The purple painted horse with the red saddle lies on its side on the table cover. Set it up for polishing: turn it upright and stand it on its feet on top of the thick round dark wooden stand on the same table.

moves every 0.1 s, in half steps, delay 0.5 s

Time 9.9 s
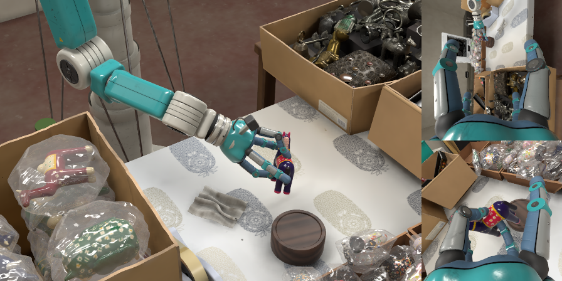C543 R533728470589541481455587478021t500485621i580500620m500520622r419500620e432706529 L532684612494544411412540526126t500573623i573500623m500427623r427500623e489690707

R504512485506508495500
hold
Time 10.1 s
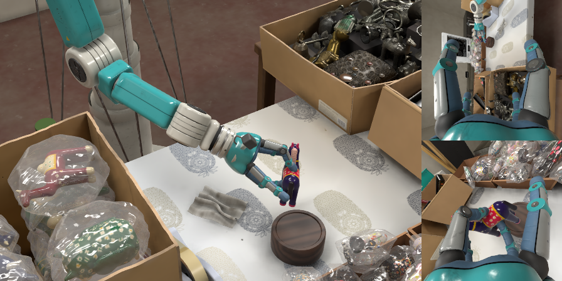C543 R536730463589536473462592495021t500485621i580500620m500520622r419500620e437704529 L532684612494544411412540526126t500573623i573500623m500427623r427500623e489690707

hold
hold
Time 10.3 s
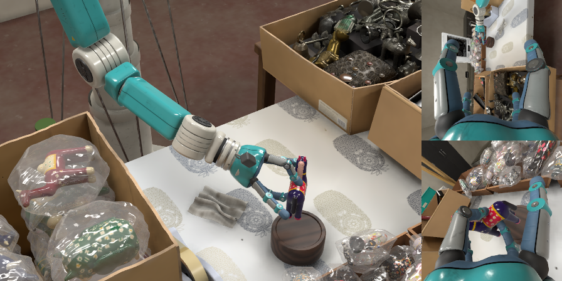C543 R538733458589533467467594506021t500485621i580500620m500520622r419500620e440703527 L532684612494544411412540526126t500573623i573500623m500427623r427500623e489690707

R500504497502500499500
R501512492503500500500
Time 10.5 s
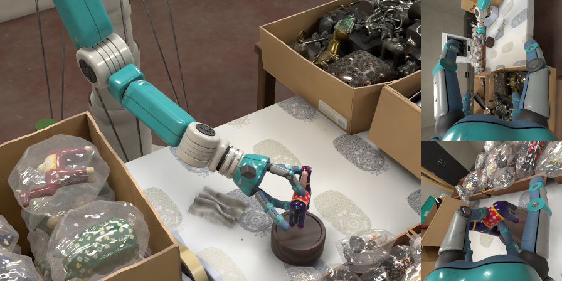C543 R539735456588532465470595510021t500485621i580500620m500520622r419500620e442703525 L532684612494544411412540526126t500573623i573500623m500427623r427500623e489690707

R501516492504500502500
R499518496504502502500
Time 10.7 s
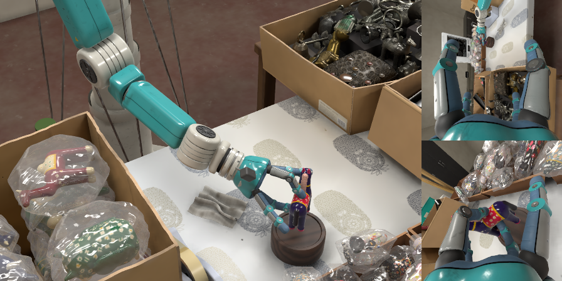C543 R539735456588532465470595509021t500485621i580500620m500520622r419500620e442703525 L532684612494544411412540526126t500573623i573500623m500427623r427500623e489690707

R499514498
R499510498501500502500
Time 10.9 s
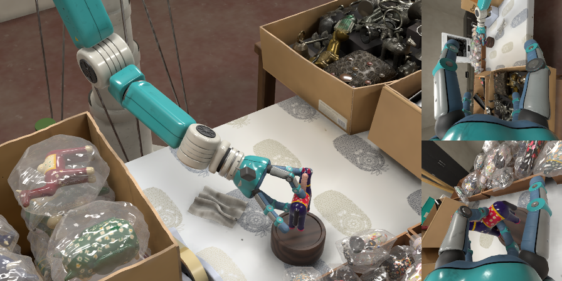C543 R539735456588532465470595510021t500485621i580500620m500520622r419500620e442702525 L532684612494544411412540526126t500573623i573500623m500427623r427500623e489690707

R500508500
R500504500
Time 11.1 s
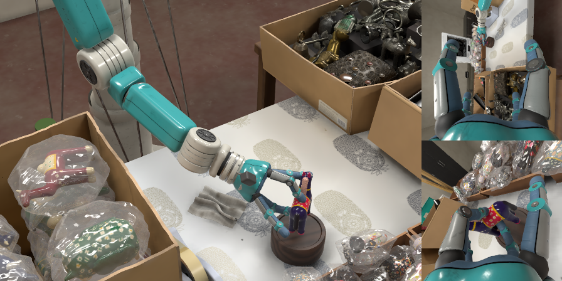C543 R539738455588533465469594512021t500485621i580500620m500520622r419500620e442702523 L532684612494544411412540526126t500573623i573500623m500427623r427500623e489690707

hold
R498498501
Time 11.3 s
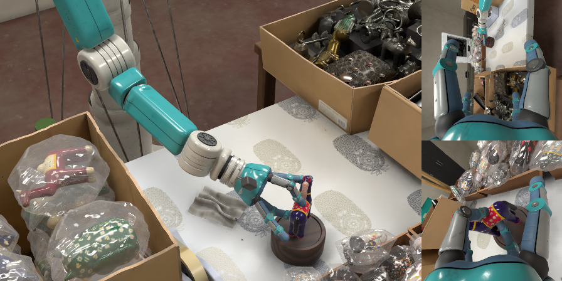C543 R539740454587533465469594513021t500485621i580500620m500520622r419500620e443702522 L532684612494544411412540526126t500573623i573500623m500427623r427500623e489690707

hold
hold
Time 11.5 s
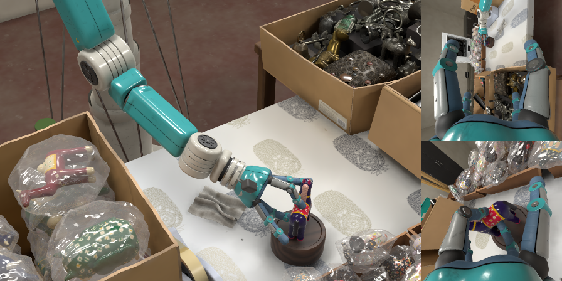C543 R539741454587534465468594513021t500485621i580500620m500520622r419500620e443701522 L532684612494544411412540526126t500573623i573500623m500427623r427500623e489690707

Rt500512494m500478489r498500499
R498496501t500501500m500499500r499500500
